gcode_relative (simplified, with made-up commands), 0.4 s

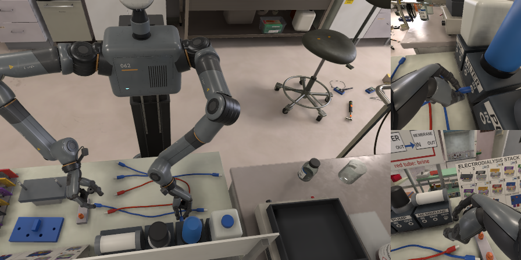R 481 -228 1002, 29 62 -73, 90 -43 -1, 19, tips 26 20 124, 26 72 125, 6 40 65, -13 38 59. L 548 93 903, 59 -17 -79, 6 -97 25, 0, tips 23 -36 125, 25 -59 123, 6 -40 65, -13 -38 59. Base. Camera 918 36 1937, -61 14 -78, 15 99 6

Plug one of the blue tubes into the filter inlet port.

T1 G91 G1 X-0.4 Y-0.1 Z0.2 A0.0 B0.0 C0.0 S19.1
T2 G91 G1 X3.8 Y-0.4 Z-0.6
T2 M100 (thumb) 5.4 2.9 0.2
M100 (base) -0.3 0.0 0.1
